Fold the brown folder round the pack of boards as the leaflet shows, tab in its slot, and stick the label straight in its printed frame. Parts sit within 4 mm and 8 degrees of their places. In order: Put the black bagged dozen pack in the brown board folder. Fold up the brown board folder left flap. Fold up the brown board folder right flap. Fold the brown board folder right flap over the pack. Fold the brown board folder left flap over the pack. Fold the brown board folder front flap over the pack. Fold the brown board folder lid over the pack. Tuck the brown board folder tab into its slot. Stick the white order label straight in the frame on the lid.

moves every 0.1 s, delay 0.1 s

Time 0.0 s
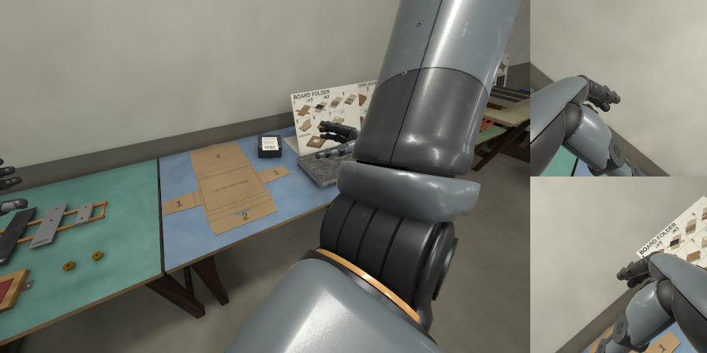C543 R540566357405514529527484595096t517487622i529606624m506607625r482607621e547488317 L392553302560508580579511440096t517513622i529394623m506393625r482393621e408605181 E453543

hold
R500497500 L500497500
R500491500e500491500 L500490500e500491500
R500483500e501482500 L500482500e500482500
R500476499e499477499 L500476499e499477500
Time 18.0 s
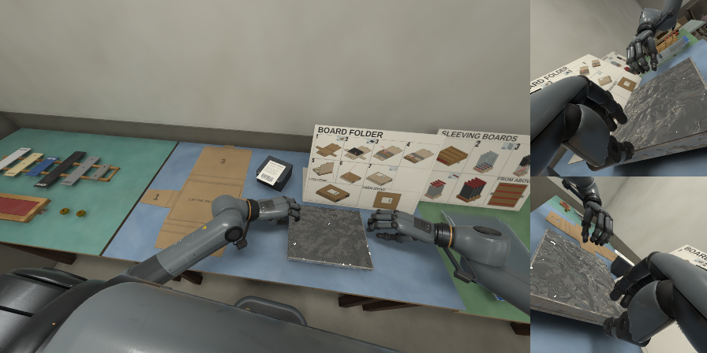C550 R589636309457586525425450543024t517527624i525567625m506567624r486567621e627565213 L520637318549587512416550479025t517474623i525433625m506433625r486433621e408613253 E512550

R493517502 L499518499
L499506500
hold
hold
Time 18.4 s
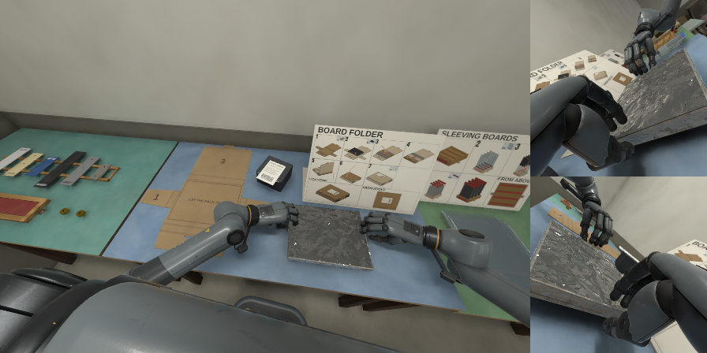C550 R586642309456586525425450543024t517527624i525567625m506567624r486567621e626570214 L520643317548587512416550479025t517474623i525433625m506433625r486433621e407613252 E512550

L500500500
R501502500 L500502500
R500504500 L500504500
R500505500 L500505500
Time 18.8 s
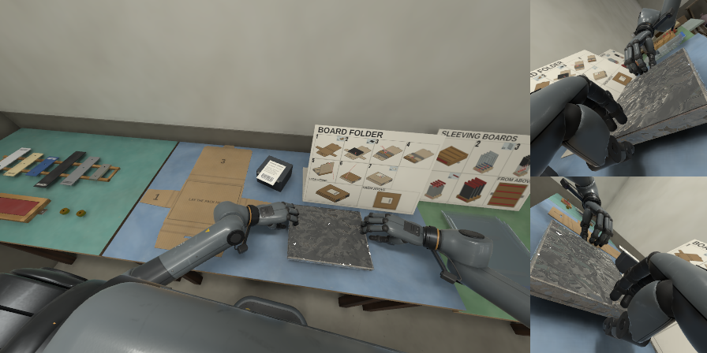C550 R587643309456586525425449543024t517527624i525567625m506567624r486567621e626571215 L520644317548587512416550479025t517474623i525433625m506433625r486433621e407613252 E512550

R500500500m500500501 L500498500
R500499500
hold
hold
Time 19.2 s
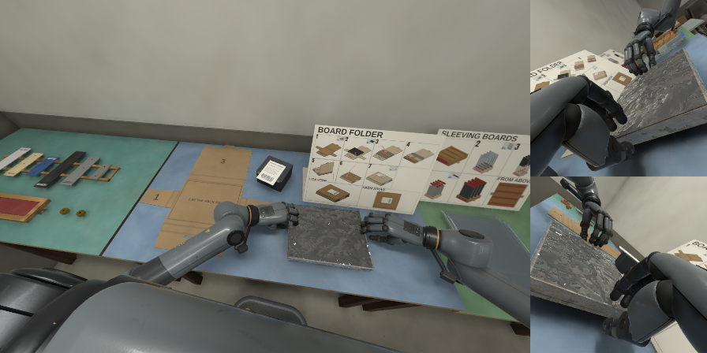C550 R587643309456586525425449543024t517527624i525567625m506567625r486567621e626571215 L520643317548587512416550479025t517474623i525433625m506433625r486433621e407613252 E512550

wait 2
L500501500
Rm500499500 L500503500
L500505500
L500505500
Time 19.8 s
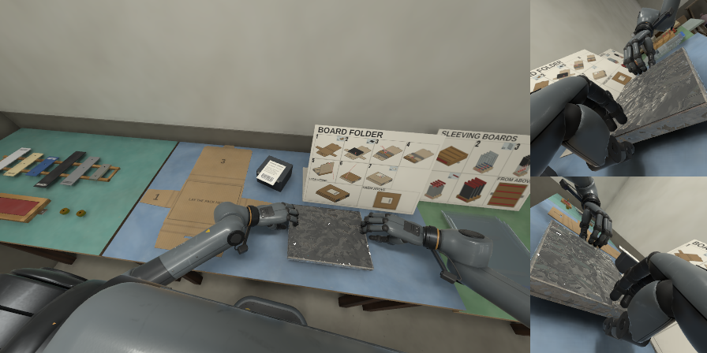C550 R587643309456586525425450543024t517527624i525567625m506567625r486567621e626571215 L520644317548587512416550479025t517474623i525433625m506433625r486433621e407613252 E512550

R500500500 L500500500
hold
Lm500501500
hold
Rm500499499
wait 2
R496499500 L503499500
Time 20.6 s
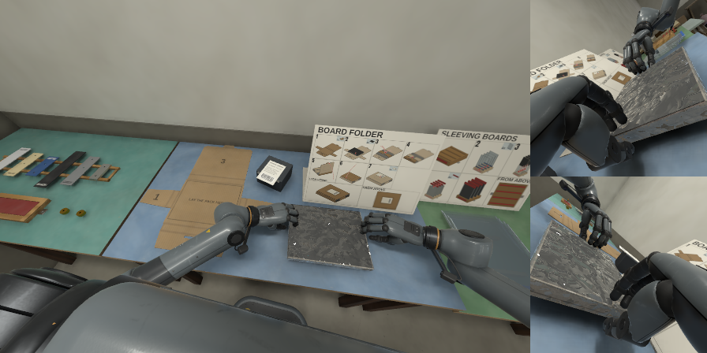C550 R587643309456586525425450543024t517527624i525567625m506566624r486567621e626571215 L520645317548587512416550479025t517474623i525433625m506433625r486433621e407613252 E512550

R491499501m500501501 L507499499
R489498501 L509498498
R488498501 L510497498
R489498501 L510497498
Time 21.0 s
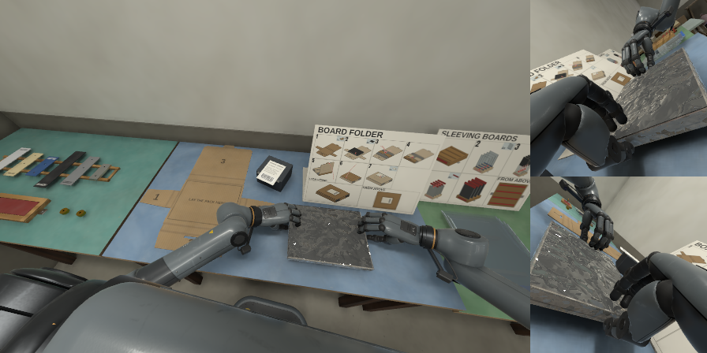C550 R583642310456586525425450543024t517527624i525567625m506567625r486567621e626571214 L522644317548587512416550479024t517474623i525433625m506433624r486433621e410614252 E512550

R488498501 L510498498
R489499500 L509499498t502494500
Rt503508500 Lt503490500
Rt505512499 Lt505487499
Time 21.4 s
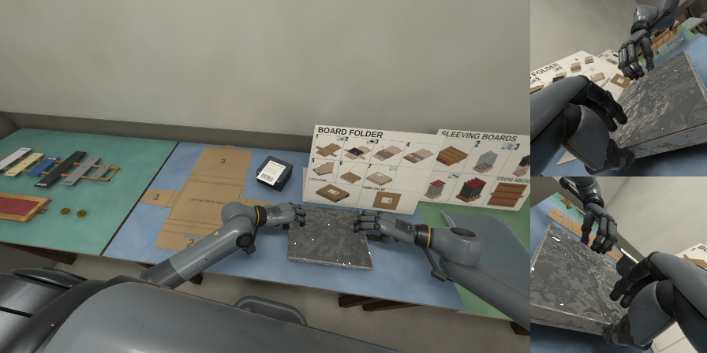C550 R580641310457587525425450543033t513518624i525567625m506567625r486567621e626570215 L525643317548587513416549479033t513483624i525433625m506433624r486433621e413616253 E512550

Rt506514499 Lt506485499
Rt507516498 Lt506483498
R494496501t508517498 L504495499t507481498
R492487501t508519498 L503487499t507480497
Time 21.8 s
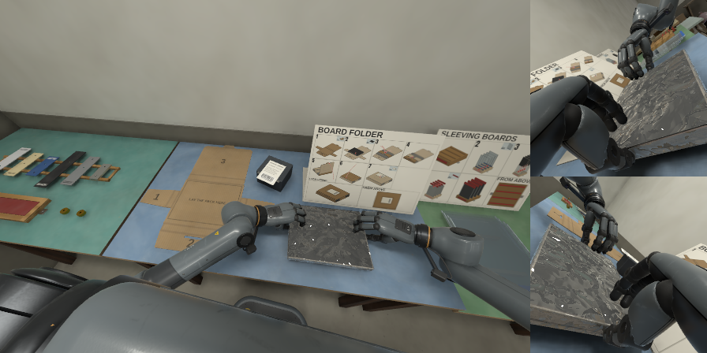C550 R580641310458587525424451543033t513518624i525567625m506567625r486567621e626570215 L525643317547587513415549479033t514482624i525433625m506433624r486433621e413616253 E512550

R483483503t508521497 L495483501t508478496
R471485505t508523496 L482485503t508475496
R458491507t509526495 L469491505t508474495
R448496510t509528495 L459496508t508472494e464473500
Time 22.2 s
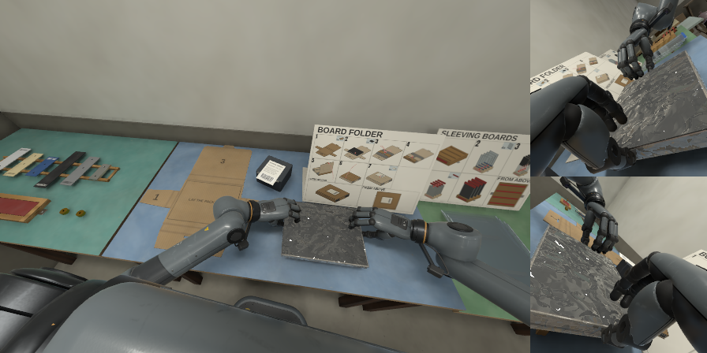C550 R573636311458587525424451543035t514516625i525567625m506567625r486567621e626567215 L518638318547587513415549479033t515483625i525433625m506433624r486433621e408613253 E512550

R444498511500499502500t509529494 L456499509t508471493e463467499
R444497510t509530493 L456499508t509470493e465464500
R443497509t510531492 L456499509t509469492e470465498
R442497509t510532491 L455499509t509469492e478471493
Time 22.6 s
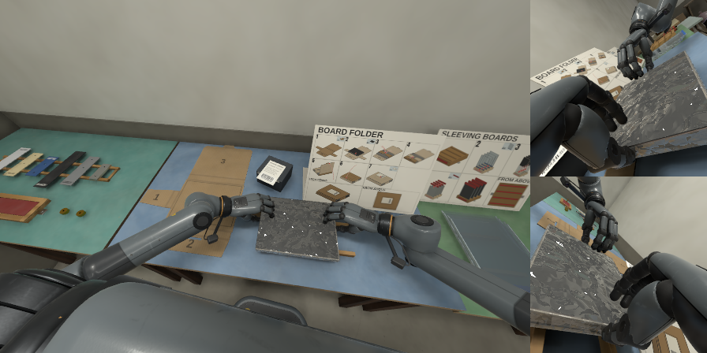C550 R552636316458587525424452543032t515519625i525567625m506567625r486567621e626573221 L497638322547587513415548479031t515480624i525433625m506433624r486433621e392598253 E512550

R441497510t510533491 L456498509t509468491
R441497510t510533490 L457498508t510468490
R442497509t510533490 L458499508499499498500t510467490
R441497509t510534490 L458499507t510466489
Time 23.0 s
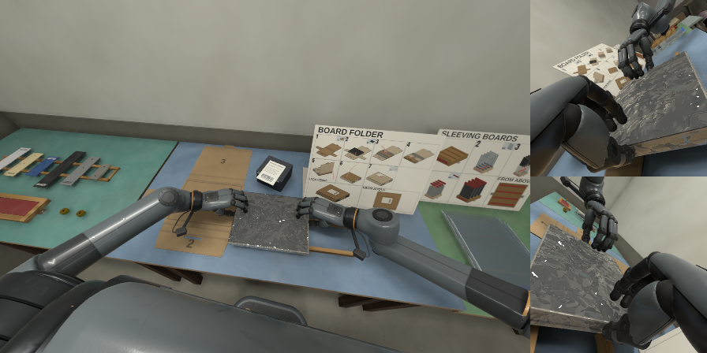C550 R531637321458588525424452543030t516521624i525567625m506567625r486567621e623580234 L475638327547587513415549479029t515478624i525433625m506433624r486433621e384588247 E512550

R441497510t510534489 L458499507
R441497510t510534489 L459500508t510467489
R442497511 L461501510e501502500
R443497513 L462501512e500501505
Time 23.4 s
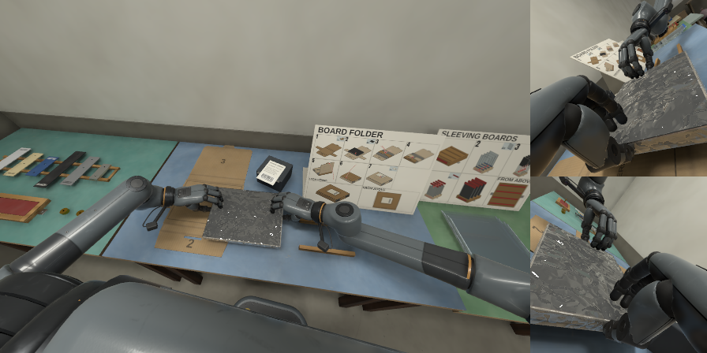C550 R509637326458587525424452543028t516523624i525567625m506567625r486567621e617583252 L453638332547588513415548478027t516476624i525433625m506433624r486433621e384588241 E512550

R444497515 L464500515e501503510
R445498517 L465500517e502504514
R446498519t511533489 L466501519t510468490e502504519
R448498520501500502500 L469503521t510469490e503505523
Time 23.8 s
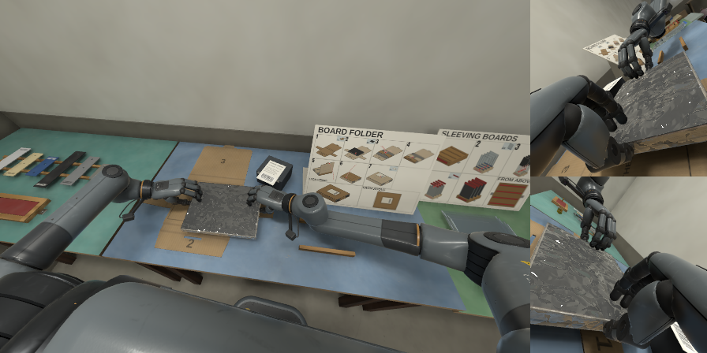C550 R489638334458587524424451543027t516524624i525567625m506567625r486567621e605584271 L432639339547588513415548478027t516476624i525433625m506433624r486433621e384588245 E512550

R450499520 L471503521e504505526
R453500520 L474504521500501498500t511469490e506505527
R463504517 L484508519e508506526
R473508514 L494512517
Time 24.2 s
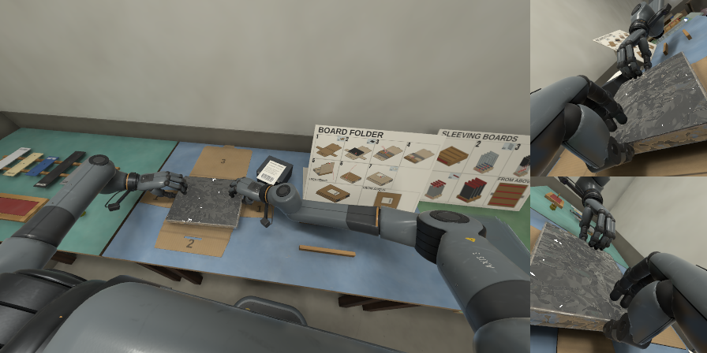C550 R473640344458587525424452543027t516523624i525567625m506567625r486567621e590586283 L416641349547588513415548478027t517477624i525433625m506433624r486433621e386589256 E512550

R481506507t511532489 L503509510
R486500500 L508502503t509469490
hold
R489495496
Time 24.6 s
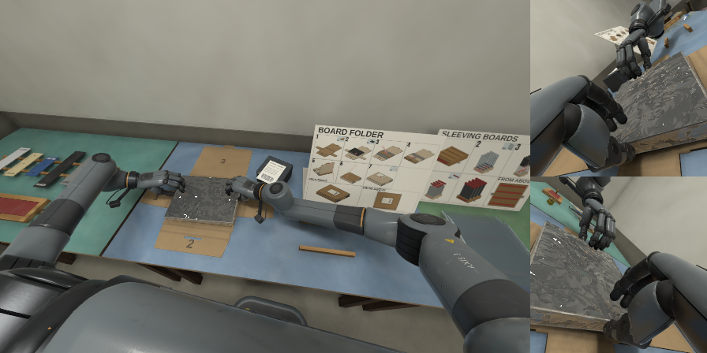C550 R470644347458587525424452543027t516524624i525567625m506567625r486567621e582590284 L413645353546588512415548478027t517477624i525433625m506433624r486433621e388591263 E512550

Lt508470491
L511499500
R489498494500500502500t511531490 L511501500500502497500
R490501490500502502500 L512504499500504497500
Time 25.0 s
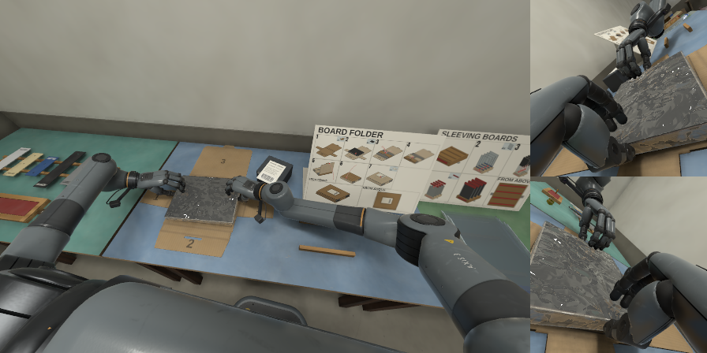C550 R470644348459587525424451544027t516524624i525567625m506567625r486567621e582590284 L413645353546588512415548479028t517477624i525433625m506433624r486433621e388591263 E512550

R491504490500503503500t511530490 L511507499t508470491
R491507493500501503500 L509510499
R494504497 L506508499
R496502498t511527492 L503507500t508472492
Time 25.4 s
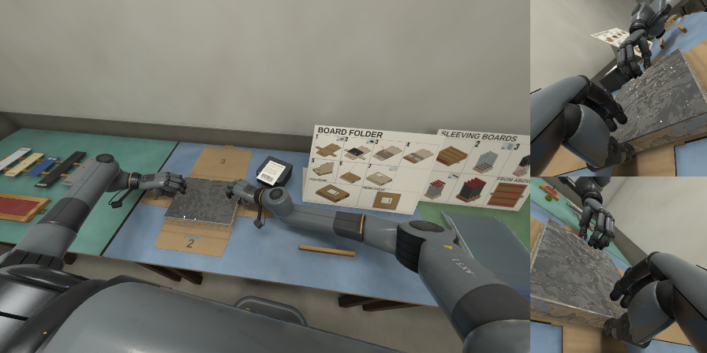C550 R470647346459587527426451546023t517528623i525567625m506567625r486567621e582593282 L412647353547588511414548481025t517474623i525433625m506433624r486433621e389592266 E512550

R498501499 L501505500
R500500499t509523493m500498499 L500503500t507477493
R499500499t507520493m500496499 L501503500t506480494
Rt505517494 L502502500t506482494m500505499
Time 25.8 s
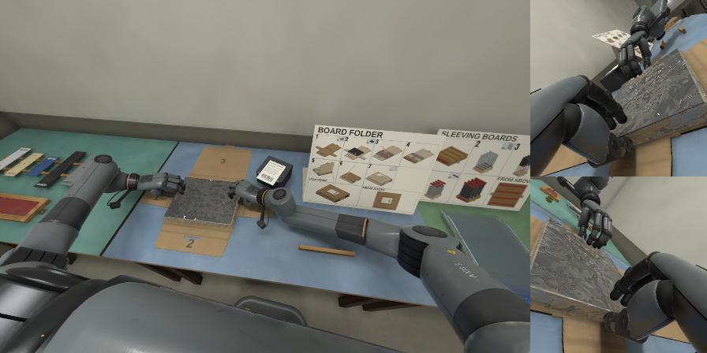C550 R472647346458587527426450545019t521534623i525568625m506570625r486567621e584595279 L410648353548587511415550482020t519467623i525432625m506429625r486433621e390592267 E512550

Rt504515495m500495499 Lt505484495i500502500m500506499
R496499499t503514495i500499499m500494498 Lt504486495m500507499
Rt503512496 Lt504487496m500508499
R501494498t502511497m500494499 L498497501t504488496i500502499
R509486496t502510497m500494499 L490489502t503489496i500502499m500508498
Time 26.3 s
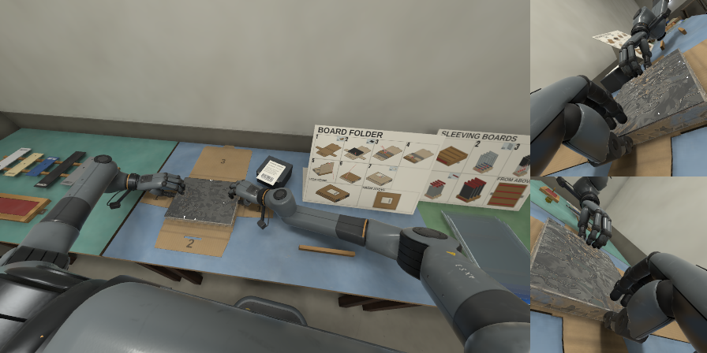C550 R472647346458586527426450545018t521534623i525567624m506569624r486567621e584595279 L410648353549586511416550482020t519467623i525432625m506429625r486433621e390592268 E512550

R519474494t500506498m500499501 L481476504t502493497m500506498
R527465492t497494501m500503501 L473465506t498504501i500499500m500499500
R521473493t495487503 L480472504t496513504m500496501
R509488497t496487503 L492487502t495514504
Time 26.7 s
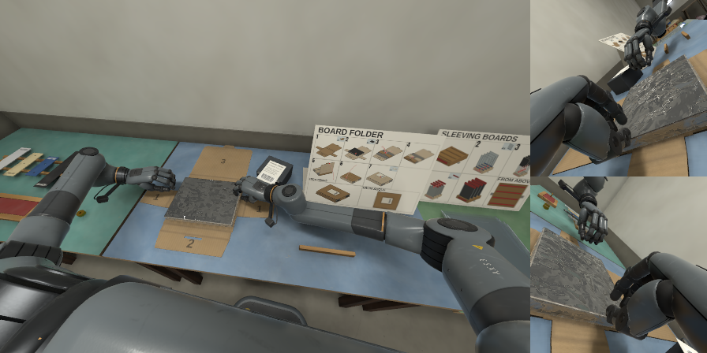C550 R480637343457586527426450545009t521540621i525567624m506565624r486567621e594586280 L403639355549587511416550481007t522459620i525434624m506437624r486433621e388588270 E512550

Rt497491502 L498499501t497510502
hold
hold
Rt500499500 Lt499503500i500497501m500501499
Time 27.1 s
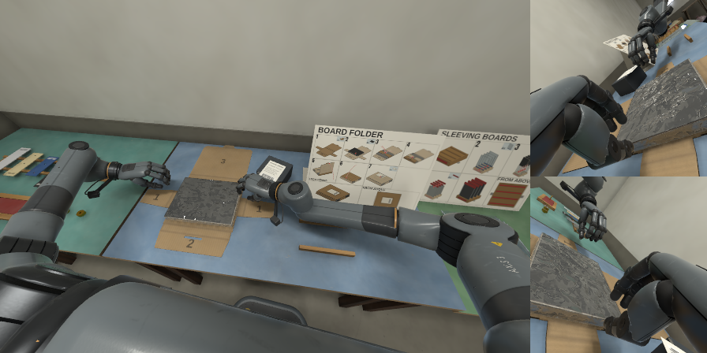C550 R482634342457586526426450545023t517527624i525567624m506567625r486567621e597583280 L400636356549587511416550481023t517473624i525433624m506433625r486433621e388587271 E512550

Lt499512502i501486503m500511491r501507496
Lt500525502i503473502m500521474r501519482
Lt501532499i503471499m500519461r502526463
Lt500527496i502477496m500510464r501519457
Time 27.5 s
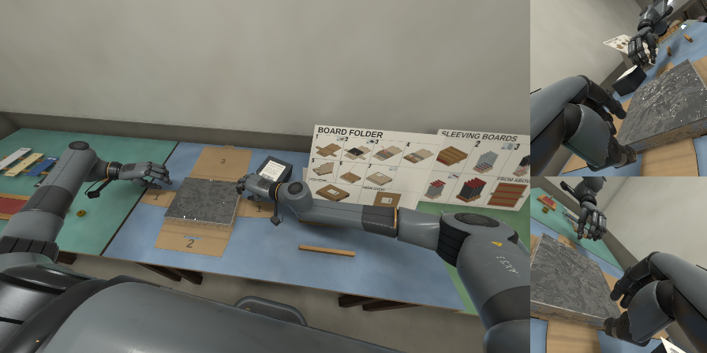C550 R482634342457586526426450545024t517527624i525567624m506567625r486567621e597583280 L400636356549587511416550481037t516486626i527418627m506447612r486443614e388587271 E512550

Lt500516496i501488497m500502479r500505471
Lm500500491r500499485
Lr500499493
hold
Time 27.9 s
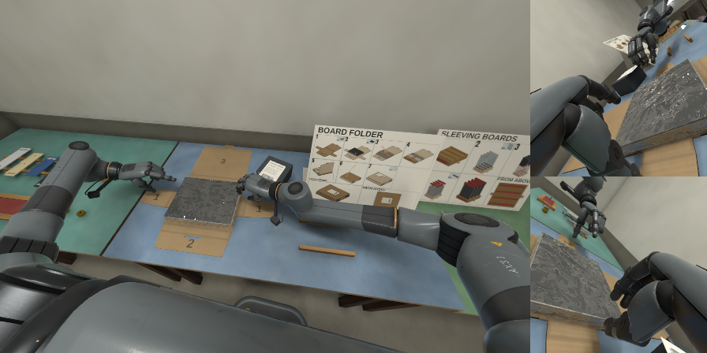C550 R482634342457586526426450545024t517527624i525567624m506567625r486567621e597583280 L400636356549587511416550481070t517512622i529395624m506456576r487460571e388587271 E512550

hold
Ri500500501
Rt500496501i501506502m500497498
Rt500484502i502518503m500485486r501489493
Rt500471501i503526501m500477468r502477477
